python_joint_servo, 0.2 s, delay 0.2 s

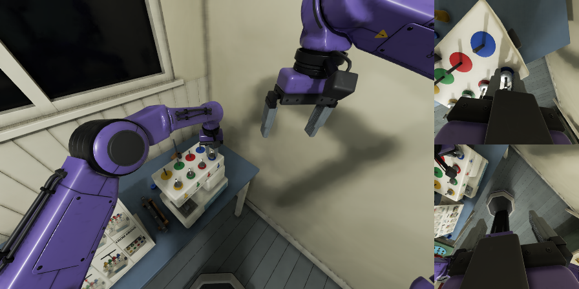R joints 152 41 69 98 7 -134 105, 389 -169 1267, 0 0 -100, 0 -100 0, 94. L joints 124 -12 27 58 5 -80 58, 593 9 982, 0 0 -100, 5 -100 0, 27. Torso joints 744. Base. Camera 133 -2 1465, 73 -2 -68, -3 -100 0
right.servo_j([2.649, 0.720, 1.203, 1.710, 0.130, -2.346, 1.830])
right.gripper.move(0.094)
left.servo_j([2.157, -0.211, 0.479, 1.010, 0.090, -1.393, 1.009])
left.gripper.move(0.027)
torso.move(0.744)
base.move(0.000, 0.000, 0.000)

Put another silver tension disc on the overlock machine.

left.servo_j([2.154, -0.211, 0.480, 1.007, 0.088, -1.392, 1.001])
left.gripper.move(0.042)
